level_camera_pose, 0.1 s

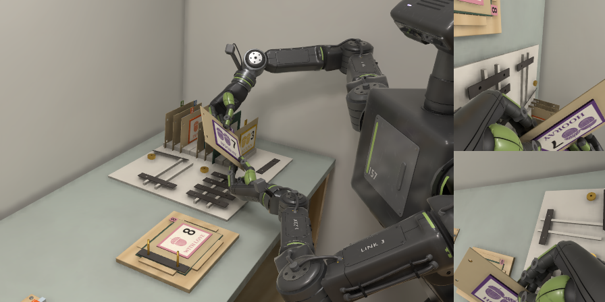R 21 478 1176, 7 45 -89, -80 55 21, 0, tips 15 40 124, 24 53 125, 7 52 125, -10 43 56, -22 42 51. L 67 547 1102, -17 -39 90, 76 -64 -14, 0, tips 15 -39 125, 24 -54 126, 7 -54 126, -10 -40 61, -21 -40 55. Base. Camera 1528, 3 42 90, 100 -7 0
R505619544507545411420555521000t500500500i500500500m500500500r500500500l500500500 L517637525483461590576436486000t500500500i500500500m500500500r500500500l500500500 B500500500

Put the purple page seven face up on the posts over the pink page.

R505619545507545411419555521002t500497500i500503500m500503500 Lt501490497i499506498m499504498r500500498l500500498
